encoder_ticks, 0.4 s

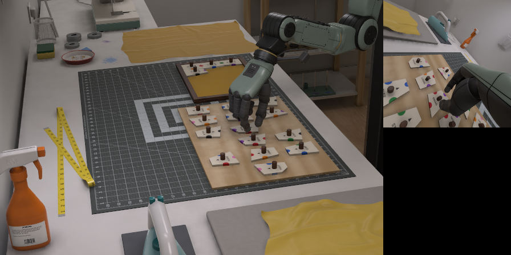R joints 4 12 99 1 -75 -3, 656 -15 64, -1 0 -100, 100 -2 -1, 11, tips 19 34 149, 21 78 150, 8 52 90, -13 49 80. Torso joints 779. Base. Camera 1790 1010 795, -60 -67 -44, -73 68 -5
2093,2188,3176,2065,1197,2017,11,19,34,149,21,78,150,8,52,90,-13,49,80,779,0,0,2048

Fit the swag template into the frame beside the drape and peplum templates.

2092,2187,3170,2070,1207,2013,12,19,34,149,20,78,150,8,52,90,-13,49,80,779,0,0,2048
